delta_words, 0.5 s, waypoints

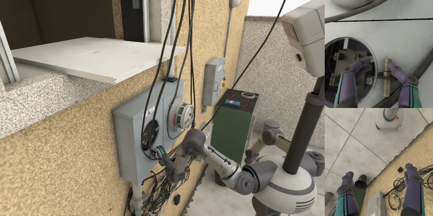R 567 1029 1016, 0 100 0, -96 0 -27, 83, tips 0 -50 96, 8 49 97, -8 49 97. L -21 682 836, -50 -14 86, -15 99 8, 28, tips 0 21 96, 8 -18 97, -8 -18 97. Camera 2167, 0 46 89, 100 0 0

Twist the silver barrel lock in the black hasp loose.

R left 1 L left 13 down 2 away 7 tipaway 0 close 4t500496500i500500500m500500500
